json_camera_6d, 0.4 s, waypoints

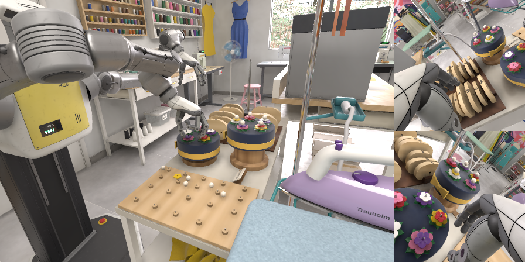R -19 10 763, 5 92 39, 99 -1 -10, 42, tips 14 22 134, 25 82 135, 7 78 135, -10 43 71. L -31 -238 1049, 5 92 38, -93 -10 36, 104, tips 9 10 133, 25 -112 135, 6 -113 135, -11 -113 131. Base. Camera 452, -5 -92 -38
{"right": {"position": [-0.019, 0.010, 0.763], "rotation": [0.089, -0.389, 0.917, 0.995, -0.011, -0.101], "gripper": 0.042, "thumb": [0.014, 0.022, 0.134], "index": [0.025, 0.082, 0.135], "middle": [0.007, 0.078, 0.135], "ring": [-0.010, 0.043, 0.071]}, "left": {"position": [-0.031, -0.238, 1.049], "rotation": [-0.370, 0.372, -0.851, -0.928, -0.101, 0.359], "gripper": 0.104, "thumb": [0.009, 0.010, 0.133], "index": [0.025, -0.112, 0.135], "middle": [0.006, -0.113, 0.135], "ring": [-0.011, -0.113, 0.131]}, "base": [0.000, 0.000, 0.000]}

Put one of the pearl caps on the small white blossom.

{"right": {"position": [-0.031, 0.087, 0.720], "rotation": [0.165, -0.382, 0.909, 0.985, 0.023, -0.169], "gripper": 0.025, "thumb": [0.015, 0.030, 0.134], "index": [0.025, 0.070, 0.136], "middle": [0.007, 0.070, 0.135], "ring": [-0.010, 0.044, 0.071]}, "left": {"position": [-0.031, -0.238, 1.049], "rotation": [-0.369, 0.374, -0.851, -0.928, -0.100, 0.359], "gripper": 0.104, "thumb": [0.009, 0.010, 0.133], "index": [0.025, -0.112, 0.135], "middle": [0.006, -0.113, 0.135], "ring": [-0.011, -0.113, 0.131]}, "base": [0.000, 0.000, 0.000]}
